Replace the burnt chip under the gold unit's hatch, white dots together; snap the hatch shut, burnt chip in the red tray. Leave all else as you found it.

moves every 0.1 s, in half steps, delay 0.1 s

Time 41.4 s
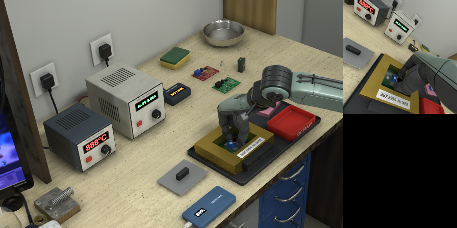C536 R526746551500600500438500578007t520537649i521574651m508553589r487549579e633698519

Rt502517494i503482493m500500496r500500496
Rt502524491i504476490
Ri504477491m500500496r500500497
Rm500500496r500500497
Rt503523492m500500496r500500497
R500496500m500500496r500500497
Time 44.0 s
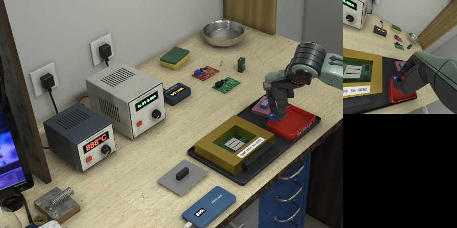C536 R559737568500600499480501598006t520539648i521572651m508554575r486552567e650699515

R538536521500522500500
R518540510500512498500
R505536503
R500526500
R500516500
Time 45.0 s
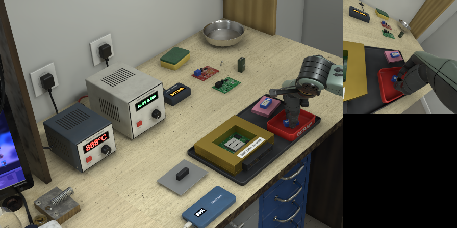C536 R569749573500600500496500600006t520538648i521572650m508554575r486552567e655698513

R500500500t500503499i500497499
R500498500t500499500i500500501
Ri500501500
Rt500499500
Rt500499500i500501499
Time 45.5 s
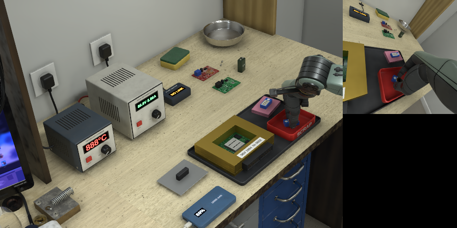C536 R569748573500600500496500600008t520537649i521574651m508554575r486552567e655698513

Rt500497500i499503500
R500492500t500495500i499504500
R500484500t500497500i499504500m500500502r500499502
R500476500t500499500r500498506
R500472500t500501500i500501500m500498508
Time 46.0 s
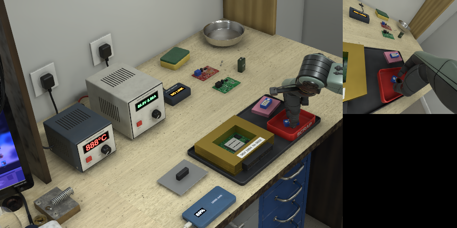C536 R569747573500600500496500600015t520532649i520578650m508554576r486552568e655698513

R500482500m500496508r501499507
Rm500499508r501499506
Rm500501506r501499506
hold
R500498502500502500500t500498500i500502500
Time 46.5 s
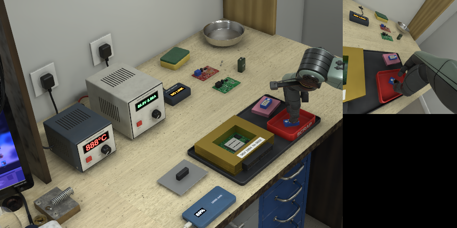C536 R569743573500600500496500600013t520533649i520579650m508552586r487549578e654698514

R497486505500510500500t500495500i499505500m499500502
R491474514500518500500t500491500i499508500
R478470534500530500500t500490500i499510500
R465472556500542500500
R454480572500550500500
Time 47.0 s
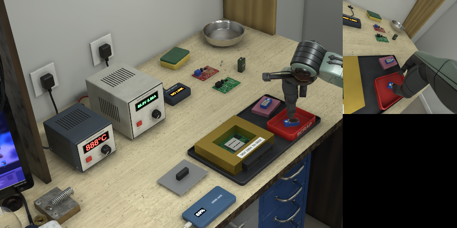C536 R566738577500600500510500599025t520525649i520587650m508552589r487549580e646699516

R452490578500554498500
R458500569500548498500
R466510554500538500500
R481516533502524500500
R493518513502510500500
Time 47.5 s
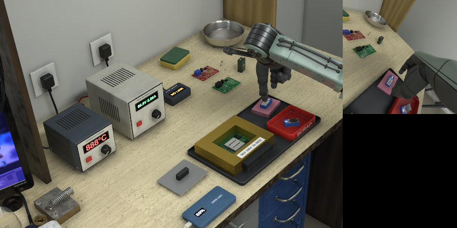C536 R555737595500600499553500585031t519522649i520591650m508552589r487549580e619695530

R500512502
R500504500500500500500
hold
hold
hold
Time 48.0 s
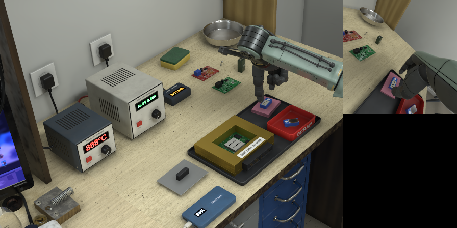C536 R554740597500600500557500582031t520522649i520591650m508552589r487549580e616694531

R500516498
R501530496
R502532498
R500526500
R500520500
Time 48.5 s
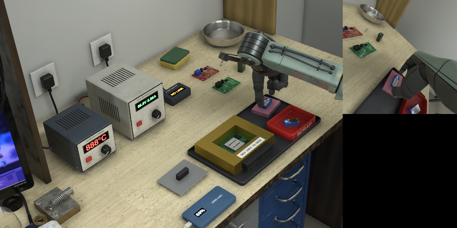C536 R554745596500600500556500583031t520522649i520591650m508552589r487549580e617694530

R500516500
R500508500
hold
hold
Rt500503500i500498500
R500500500t500506500i500495500
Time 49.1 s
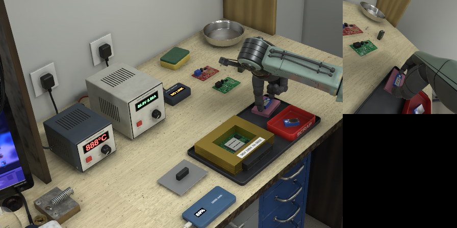C536 R554748596500600500557500583031t520522649i520591650m508552589r487549580e617695530

hold
Rt500504500i500494500
Rt500504500i500494500
Rt500499500i501494500
Rt500501500i500497499
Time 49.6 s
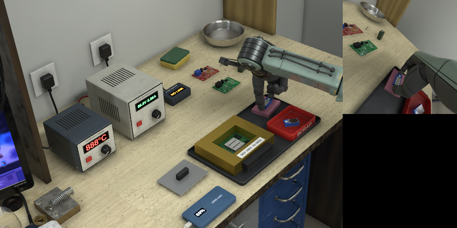C536 R554748596500600500557500583023t520528649i520586651m508552589r487549580e617695530

Rt500505499i500494498m500500499r500500499
Rt501511498i501491498m500500496r500500496
R500498500t501511498i501491498
R500488500m500500496r500500496
R500478498i501490498m500500496r500500497
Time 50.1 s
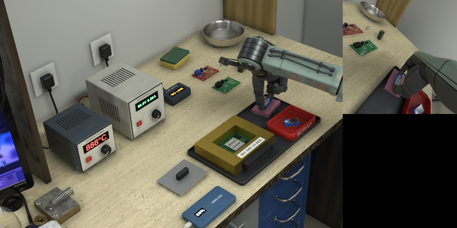C536 R554747596500600500557500583022t520528648i520584650m508552586r487549576e617695530

R498470498502488500500r500500497
R495468493500472500500t501510498m500500496r500500497
R492472482500456500500m500500496r500501497
R485478474500446500500r500501497
R482484470500440500500m500500497r500501497
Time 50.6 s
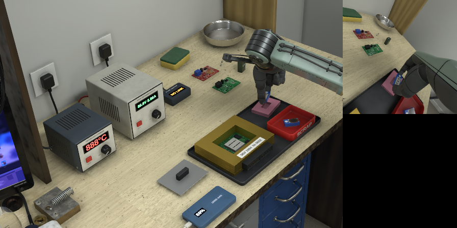C536 R552740594500600500534500594021t520528648i520584650m508552580r487549571e622696528

R481488467500440500500m500501497r499501497
R481490467500440502500
R481492467500440502500
R481494467500440502500m500501499r500501499
R481496467500440502500
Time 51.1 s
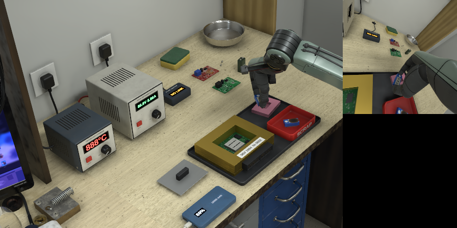C536 R547737585500600500477500597022t520528648i520584650m508553576r486551568e634698522

R479496467500440500500
R479496467500440500500
R481498465500440502500
R481498465498440502500
R479498467498442502500
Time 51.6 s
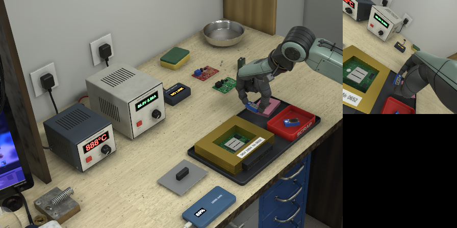C536 R541736575500600501428500569022t520528648i520584650m508554576r486551567e640699519

R479500467498442502500
R479502467498440500500
R479500467498440500500
R481500467498440500500
R481502467498440500500
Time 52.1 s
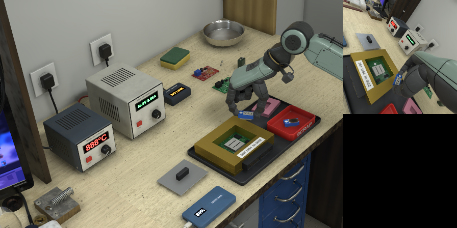C536 R535735566500600501402500519022t520528648i520584650m508554576r486551567e638699521

R479502467498440502500
R479504467498440500500
R479504467498440500500
R479506467498440500500
R481508467498442500500
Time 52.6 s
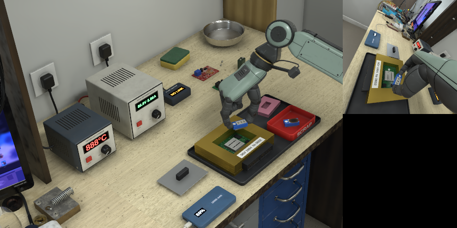C536 R530736556499600501407500463022t520528648i520584650m508554576r486551567e629697527

R484510470498444498500
R488512479498456498500
R492516488498472500500
R497522495498486500500
R500524498
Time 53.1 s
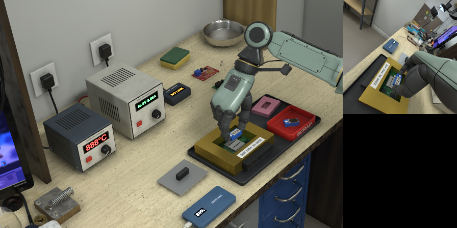C536 R526740550500600500429500429022t520528648i520584650m508554576r486551567e618694532

R500516500500500500500
hold
hold
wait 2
R502504500
R502508500502500500500
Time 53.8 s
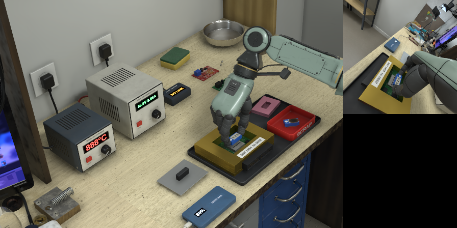C536 R526743550500600500430500429022t520528648i520584650m508554576r486551567e618694533

R500510500
R500508500
R500508500
R500508500
hold
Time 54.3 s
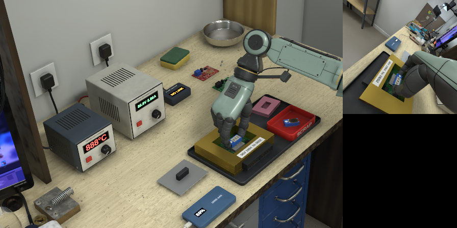C536 R526745550500600501430501429022t520528648i520584650m508554576r486551567e618695532

R500502500
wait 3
R500500500t500505499i500495499
Rt500499500i500499500
R500500500i500501500
hold
Rt500499500i500501500
R500498500i500501500
R500492500t500496500i500505500
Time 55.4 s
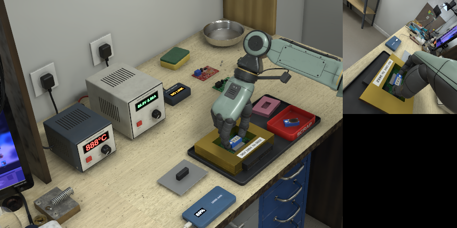C536 R526746550500600501430501429025t520526649i520586650m508554576r486551567e618695532

R498486498i500504500
R495484493m500499504r500499504
R494484490i500501500m500498508r500499506
Rt500499500m500498509r500499506
Rm500499508r500499507
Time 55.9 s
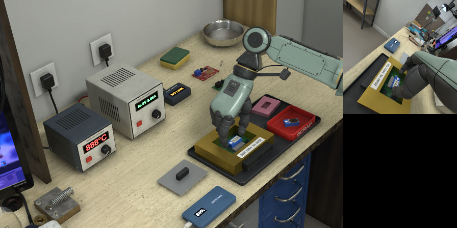C536 R525742549500600501430501429030t519522648i520590650m508552581r486550572e618694532

Rm500500506r500499506
R500498500r500498505
Rt500502500i500499500m500501503r500499503
Rt500505500i500496500
hold
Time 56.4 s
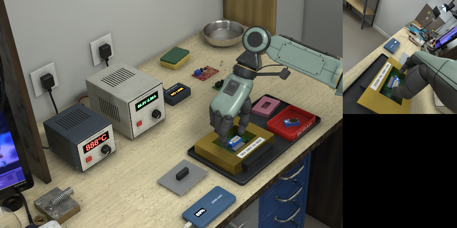C536 R525742549500600501430501429030t519523648i520590650m508552589r486548579e618694532

Rt500504500i500496500
Rt500504500i500496500
Ri500496500
Rt500503500i500496500
Rt500504500i500496500
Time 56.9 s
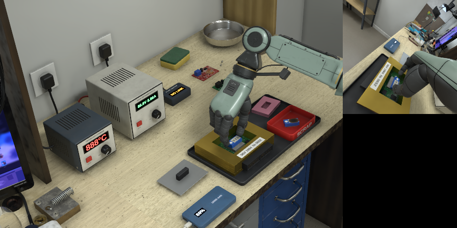C536 R525742549500600501430501429021t520529649i520584650m508553590r486548580e618694532

Ri500495500
Rt500504500
Rt500504500i501495500
Rt500504500i501495500
Rt500504500
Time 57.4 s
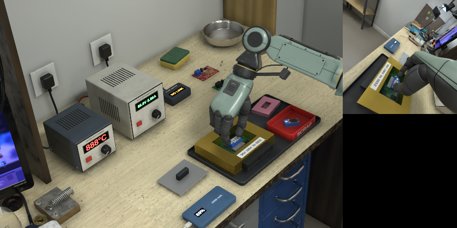C536 R525742549500600501430501429012t520534649i521578650m508553590r486548580e618694532

Rt500504500i500495500
Rt499504500i500496500
Rt499504500i500495500
Rt500504500i501495500
Rt500504500i500495500
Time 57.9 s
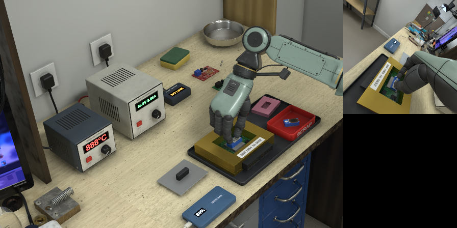C536 R525742549500600501430501429003t519540649i521571650m508553590r486548580e618694532

Rt500504500i500495500
Rt500504500i501495500
Rt500504500i501495500
Rt500504500
R500502500t500505500
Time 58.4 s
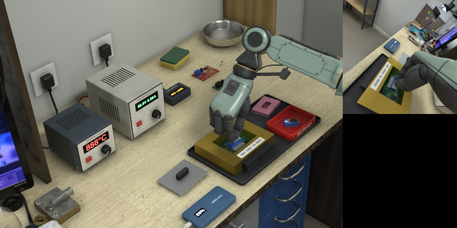C536 R525742549500600501430501429000t520546649i522564651m508553590r486548580e618694532

R500506500t500502499i500497499m500500499
R500512500t501506498i501492498m500500498r500500498
R500516500t500504498i500494498m500499496r500500496
R502522500t501509497i502491497m500500496
R502528500t501513496i502487495m500500496r500500496
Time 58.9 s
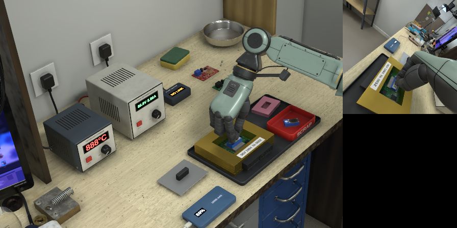C536 R525743549499600501430500429000t519547648i522562650m508552587r486548577e617694532

R502532500t501513496i502486495m500500496r500500497
R502532500m500500496r500500497
Rm500500496r500501497
Rm500500496r500501497
Rm500500496r500501497
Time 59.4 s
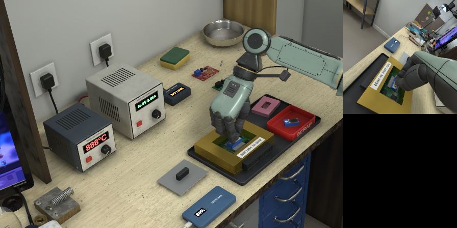C536 R525743549499600501430500429000t520548648i522562650m508553581r486549572e617694532

Ri502488495
R502520500t501506498i501494498m500500501r500500501
R502506500t500495500i499507500m500500507r500499506
R502488500t500487500i498517500m500501509r500499509
R498472498500506500500t500487501i498518500m500500508
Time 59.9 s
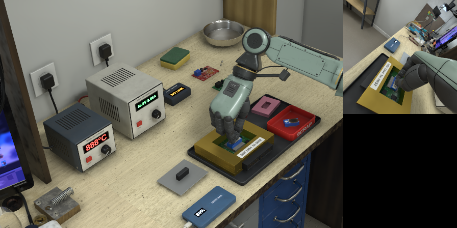C536 R525743549500600501430501429000t519546648i522564650m508552582r486549574e617695532

R486464491500524500500t500490500i499512500m500500506r500500504
R474472480500542500500m500500502r500500502
R461482471500554500500m500500501
R454490467500560502500
R453492469500560502500
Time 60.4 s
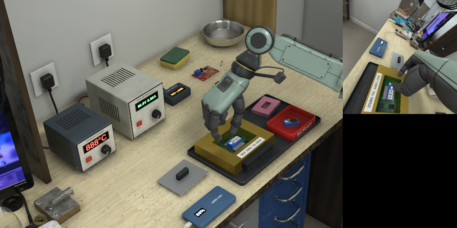C536 R519736544501600501410501457013t520534648i521579650m508553589r486548580e620696528

R456494468500560502500
R456496468500558502500
R455498470500554502500
R457500472502552502500
R457502470502554502500
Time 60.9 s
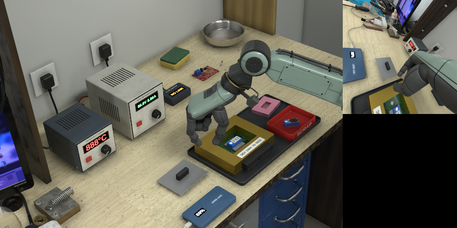C536 R506735536501600500400501510013t520534648i521579650m508553589r486549580e619696523

R457502470500554502500
R457502470500554500500
R457506470502556500500
R457510470502556500500
R463514472500550500500
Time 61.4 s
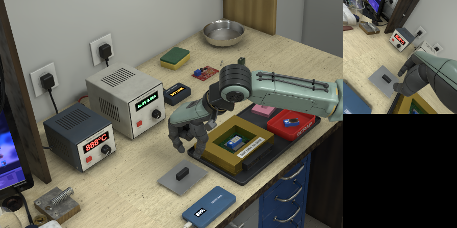C536 R494736528500600500419500558013t520534648i521579650m508553589r486549580e608693517

R475518482500534502500
R489520494500518502500
R498512498500508500500
hold
hold
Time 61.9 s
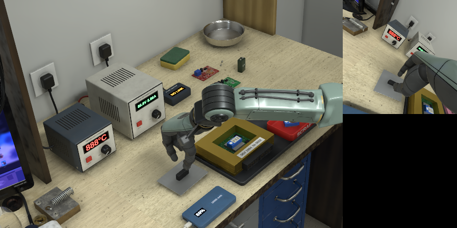C536 R490740525500600500434500575013t520534648i521579650m508553589r486549580e599688513

hold
hold
R502514502
R503526503
R504534501
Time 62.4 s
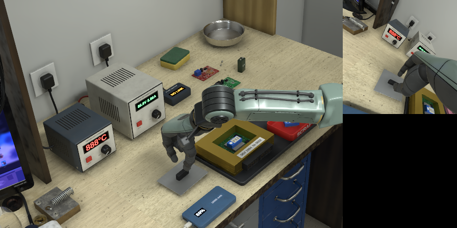C536 R490742525500600500434500575013t520534648i521579650m508553589r486549580e599688513

R502536500
R500528500
R500518500
R500514500
R500512500
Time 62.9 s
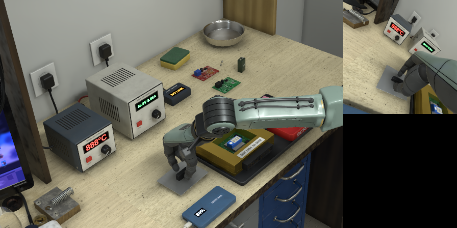C536 R490749525500600500434500575013t520534648i521579650m508553589r486549580e599689513

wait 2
Rt500501500i500499500
Rt500504500i500496500
hold
Ri500496500
R502502498t500503500i501495500
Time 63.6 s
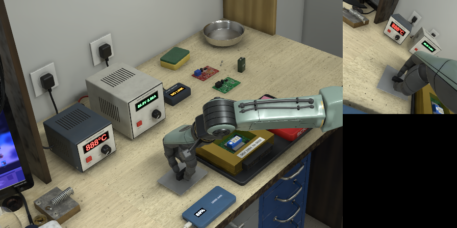C536 R490750525500600500434499575009t520537648i521577650m508553589r486548580e599689513

Ri501494500
Rt500503501i501494500
Rt500503501i501493500
Rt500504500i501493499
R500502500t500501499i501492499
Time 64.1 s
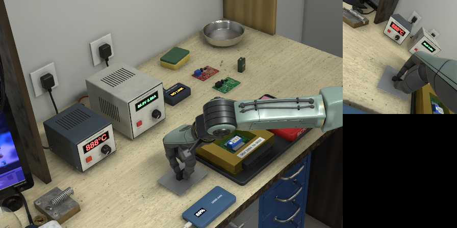C536 R490750525499600500434499575004t520540649i521573651m508553589r486549580e599689513

R500490500
R502474500t500507498i501493498r500500499
R509452506t501514496i501490496m500500496r500500496
R521438515t501518495i502487495
R546442533500502500500m500500496r500500496
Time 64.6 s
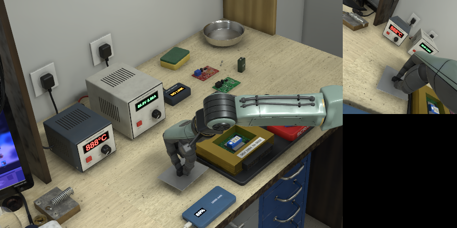C536 R491744526500600500434500575000t520541649i522568651m508553588r486549579e600689513

R569454550t502515496m500500496r500500497
R581468559498502500500i503486495m500500496r500500497
R587480562498504498500m500500496r500501497
R589492562i502485495m500500496r500501497
R585500559502502498500
